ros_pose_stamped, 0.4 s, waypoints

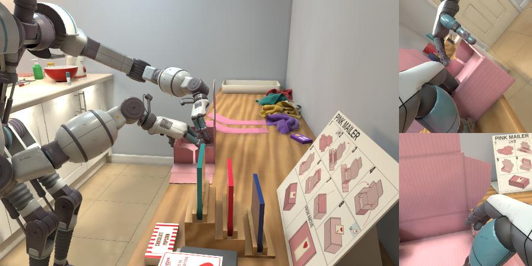R 714 -37 67, 28 54 -80, 93 -35 9, 112, tips 21 -8 153, 31 123 155, 5 124 154. L 756 168 31, 35 -19 -92, 1 98 -20, 16, tips 22 -40 152, 30 -78 154, 6 -76 154. Base. Camera 935 -1098 476, -15 94 -32, 99 16 -1
right_pose: {position: {x: 0.7143, y: -0.0374, z: 0.0666}, orientation: {x: -0.771, y: -0.551, z: -0.283, w: 0.147}}
right_gripper: {position: 0.1115}
right_thumb: {thumb_x: 0.0215, thumb_y: -0.0083, thumb_z: 0.1535}
right_index: {index_x: 0.0311, index_y: 0.1231, index_z: 0.1552}
right_middle: {middle_x: 0.0053, middle_y: 0.1242, middle_z: 0.1540}
left_pose: {position: {x: 0.7564, y: 0.1685, z: 0.0314}, orientation: {x: -0.012, y: 0.979, z: -0.101, w: 0.175}}
left_gripper: {position: 0.0163}
left_thumb: {thumb_x: 0.0216, thumb_y: -0.0404, thumb_z: 0.1517}
left_index: {index_x: 0.0303, index_y: -0.0781, index_z: 0.1542}
left_middle: {middle_x: 0.0062, middle_y: -0.0763, middle_z: 0.1540}
base: {forward: 0.0000, left: 0.0000, turn_left: 0.000}

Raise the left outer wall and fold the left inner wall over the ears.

right_pose: {position: {x: 0.7152, y: -0.0370, z: 0.1031}, orientation: {x: -0.772, y: -0.550, z: -0.283, w: 0.148}}
right_gripper: {position: 0.1097}
right_thumb: {thumb_x: 0.0217, thumb_y: -0.0068, thumb_z: 0.1539}
right_index: {index_x: 0.0298, index_y: 0.1231, index_z: 0.1545}
right_middle: {middle_x: 0.0062, middle_y: 0.1218, middle_z: 0.1542}
left_pose: {position: {x: 0.7566, y: 0.1679, z: 0.0316}, orientation: {x: -0.011, y: 0.979, z: -0.103, w: 0.175}}
left_gripper: {position: 0.0012}
left_thumb: {thumb_x: 0.0235, thumb_y: -0.0550, thumb_z: 0.1476}
left_index: {index_x: 0.0296, index_y: -0.0665, index_z: 0.1508}
left_middle: {middle_x: 0.0060, middle_y: -0.0718, middle_z: 0.1521}
